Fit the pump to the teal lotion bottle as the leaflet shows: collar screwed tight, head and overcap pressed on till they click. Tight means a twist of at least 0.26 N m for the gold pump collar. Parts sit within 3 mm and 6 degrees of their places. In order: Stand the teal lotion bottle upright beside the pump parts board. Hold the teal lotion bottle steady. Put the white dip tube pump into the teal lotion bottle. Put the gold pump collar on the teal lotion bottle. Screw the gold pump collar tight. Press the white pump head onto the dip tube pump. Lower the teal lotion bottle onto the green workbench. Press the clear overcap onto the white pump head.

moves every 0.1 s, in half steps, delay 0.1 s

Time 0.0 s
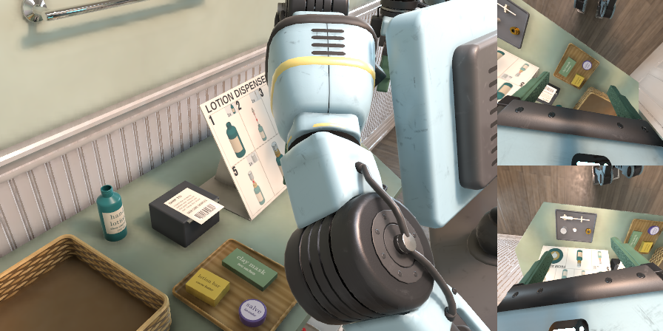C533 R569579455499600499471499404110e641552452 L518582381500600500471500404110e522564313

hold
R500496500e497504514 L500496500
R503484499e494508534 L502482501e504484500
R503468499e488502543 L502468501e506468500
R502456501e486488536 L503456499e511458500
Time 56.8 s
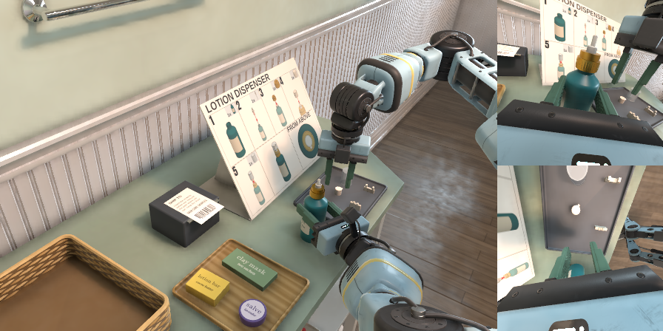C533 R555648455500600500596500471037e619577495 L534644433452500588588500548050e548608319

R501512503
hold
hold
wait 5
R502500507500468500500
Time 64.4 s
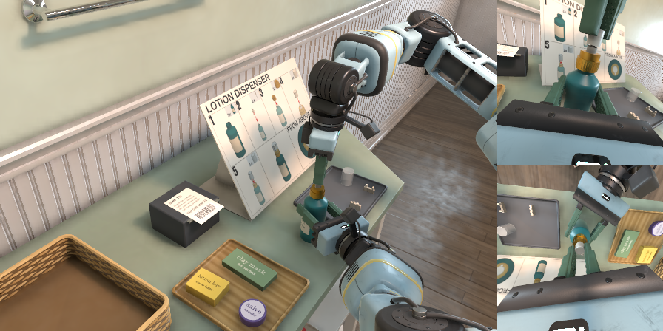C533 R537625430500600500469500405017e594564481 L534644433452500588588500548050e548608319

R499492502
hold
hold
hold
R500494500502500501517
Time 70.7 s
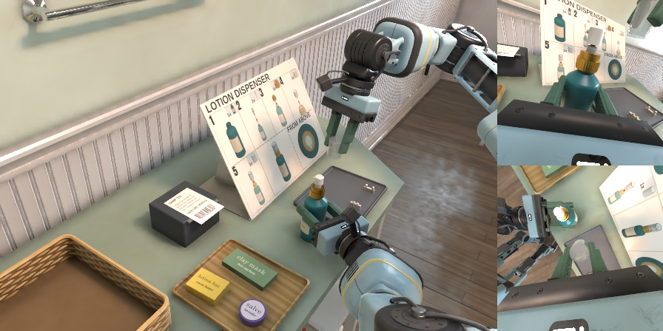C533 R545615443480597484438500578030e617569493 L534644433452500588588500548050e548608319

R469508447
R483508472
hold
hold
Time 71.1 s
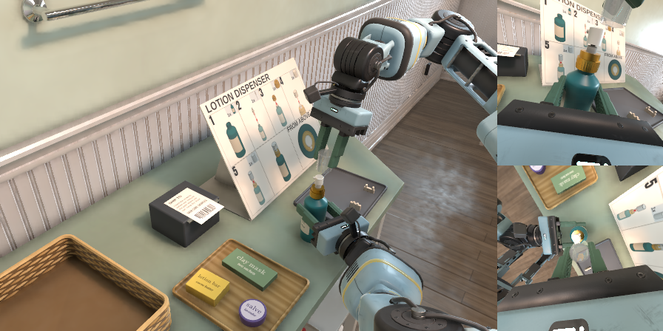C533 R539616433480597484438500578030e610565490 L534644433452500588588500548050e548608319

hold
hold
hold
R490502488
R481506476
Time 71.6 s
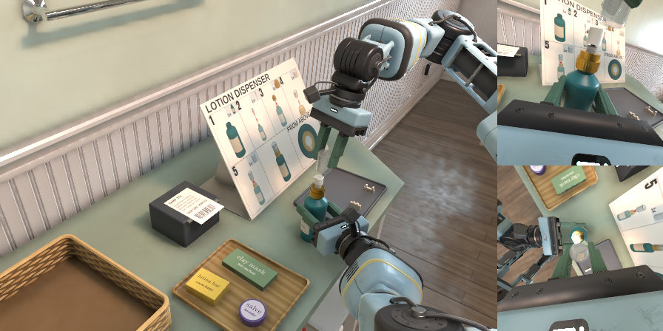C533 R539616433480597484438500578030e609565489 L534644433452500588588500548050e548608319

R486520480
R494534493
R500538500e496520505
R500534500500502500500
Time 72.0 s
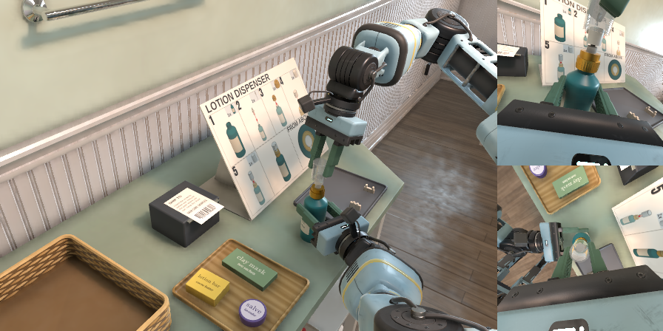C533 R537622430480597484438500578030e606566488 L534644433452500588588500548050e548608319

R500522500500516500500
R500508500499530502500
R500506500499538502500
R499506502500540500500
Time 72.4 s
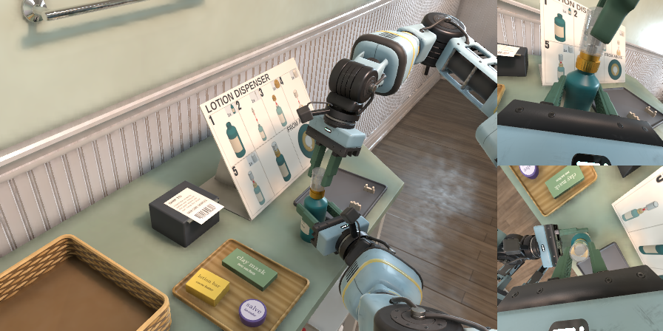C533 R537625429478597486447500585030e606566488 L534644433452500588588500548050e548608319

R497504501500538500500
R499504502500538500500
R499504502500538500500e491496495
R499504502502534501500
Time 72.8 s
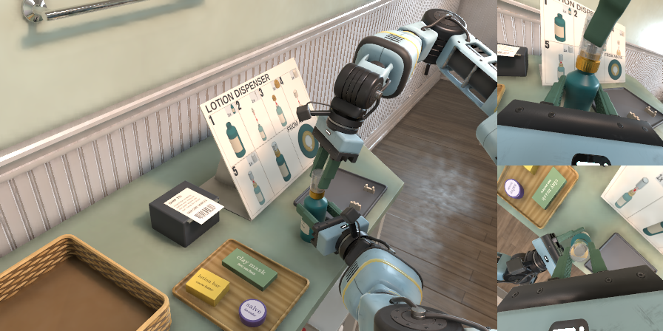C533 R537627430475597494478500598030e604564487 L534644433452500588588500548050e548608319

R497508501502522501500
R498512499
R499516502
R499518502
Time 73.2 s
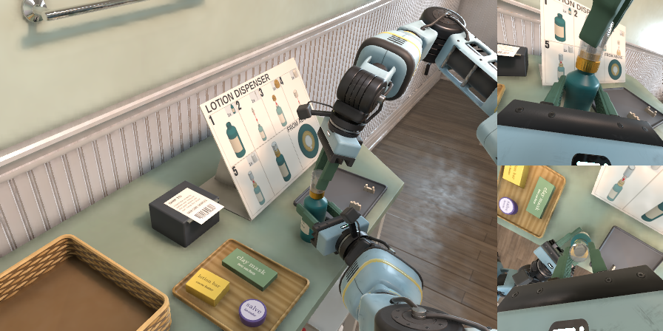C533 R537627430474597498492500600030e603563486 L534644433452500588588499548050e548608319

R499518502
R499516502
R499504502
R499492502
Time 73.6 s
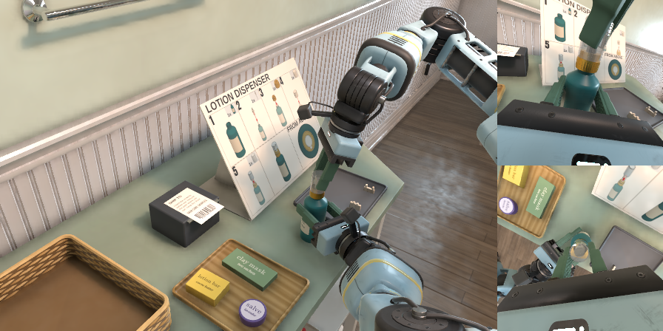C533 R537627430474597498492500600030e604563486 L534644433452500588588500548050e548608319

R497490501
hold
hold
hold
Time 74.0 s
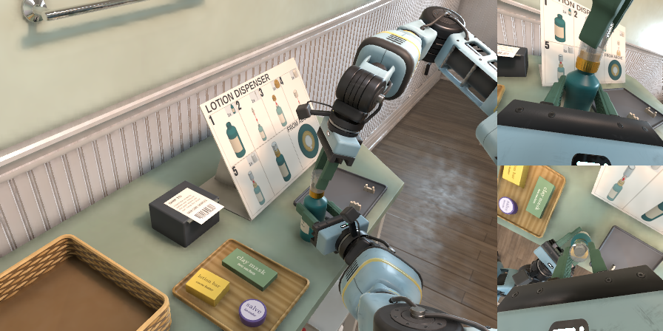C533 R537626430475597498491500600030e603563486 L534644433452499588588499548050e548608319

R499498502
R499502502500500500513 L501506498498500499514
hold
hold
hold
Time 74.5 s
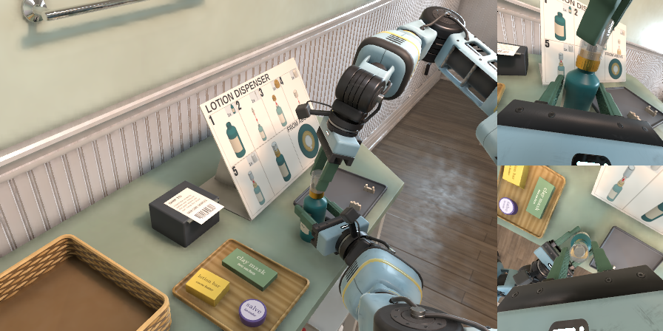C533 R537627430474597498491500600043e604563486 L534644433452501588588499548064e548608319

hold
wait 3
R503502499
hold
hold
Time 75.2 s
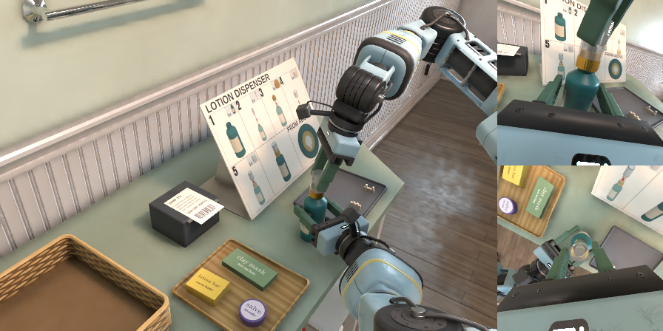C533 R537627430475597498491500600043e604563486 L534644433452500588588500548064e548608319

hold
R501476503500500500526 L514500475500500500526
R503452510 L527500451
R511444534 L532500437e484494458
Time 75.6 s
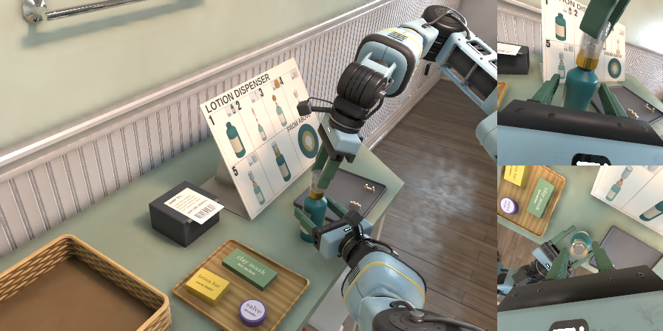C533 R537623430474597498491500600052e604562486 L536644430452501588588499548081e547608317

R521450557 L536500434e487494456
R523464564 L534500440e488498457
R518478554 L528500449e492500465
R509492527 L516502470e496502481
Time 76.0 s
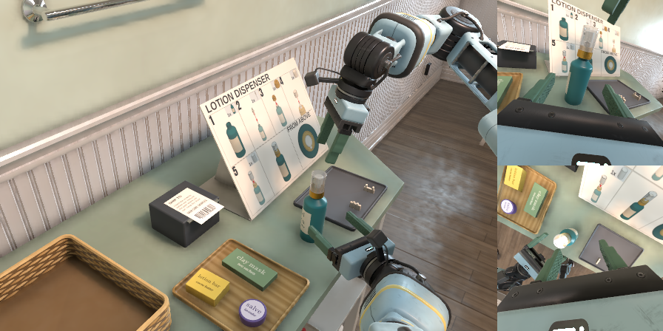C533 R541614442474597498491500600069e614563490 L543644416452501588588500548090e544606307

R502496507 L504500489
hold
hold
hold
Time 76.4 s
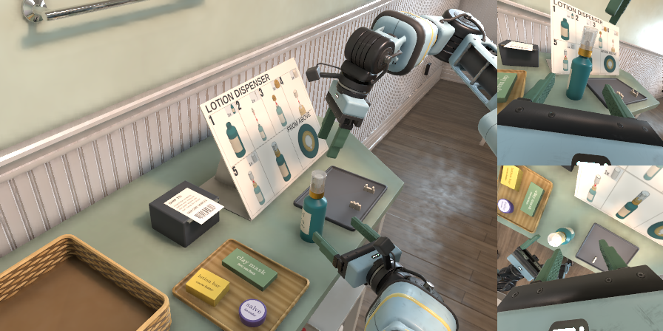C533 R542613444474597498491500600069e617565492 L545644413452500588588500548090e543607305

hold
hold
hold
hold
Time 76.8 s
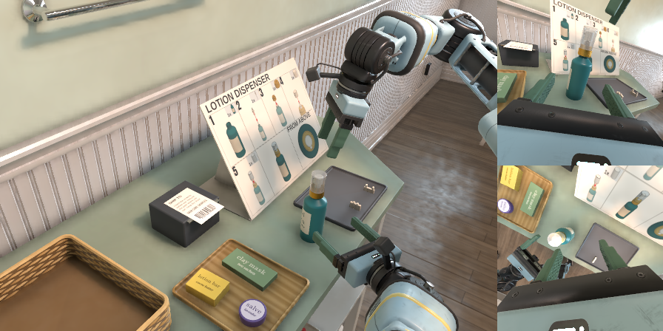C533 R542613444474597498491500600069e617565492 L545644413452500588588500548090e543607305

hold
hold
hold
hold
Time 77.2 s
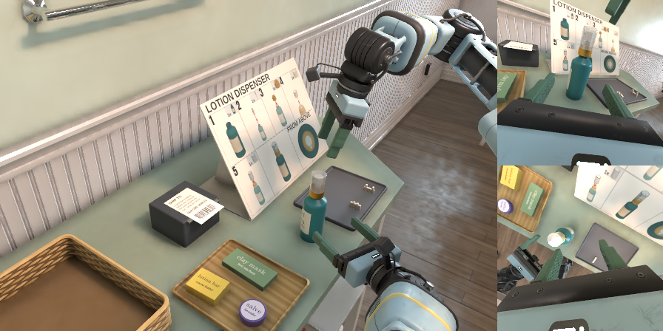C533 R542613444474597498491500600069e617565492 L545644414452500588588500548090e543607305

done
